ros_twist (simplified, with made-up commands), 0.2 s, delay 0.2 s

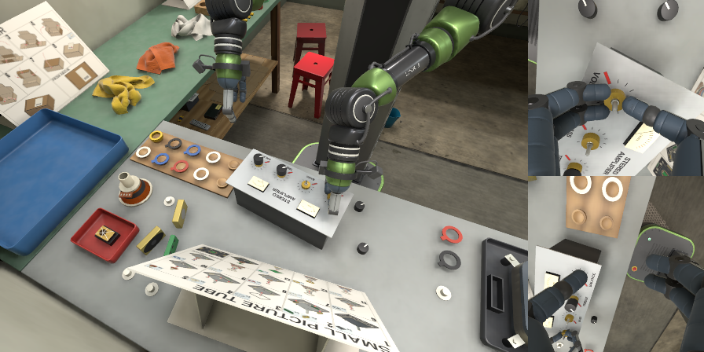R 432 -190 226, 0 0 -100, -91 -43 0, 60, tips 0 -39 138, 12 38 139, -12 37 139. L 481 118 119, -3 0 -100, 93 37 -2, 11, tips 0 15 129, 12 -14 131, -12 -13 130. Base. Camera 852 185 703, -48 -34 -81, -54 84 -4

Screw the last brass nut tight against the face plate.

right_twist: {linear: {x: 0.000, y: 0.000, z: 0.000}, angular: {x: 0.00, y: 0.00, z: 0.00}}
right_gripper: {position: 0.060}
right_thumb: {thumb_x: 0.000, thumb_y: 0.000, thumb_z: 0.000}
right_index: {index_x: 0.000, index_y: 0.000, index_z: 0.000}
right_middle: {middle_x: 0.000, middle_y: 0.000, middle_z: 0.000}
left_twist: {linear: {x: 0.000, y: 0.000, z: 0.000}, angular: {x: -0.01, y: -0.01, z: -0.02}}
left_gripper: {position: 0.000}
left_thumb: {thumb_x: 0.000, thumb_y: 0.000, thumb_z: 0.000}
left_index: {index_x: 0.000, index_y: 0.000, index_z: 0.000}
left_middle: {middle_x: 0.000, middle_y: 0.000, middle_z: 0.000}
cmd_vel: {linear: {x: 0.000, y: 0.000}, angular: {z: 0.00}}
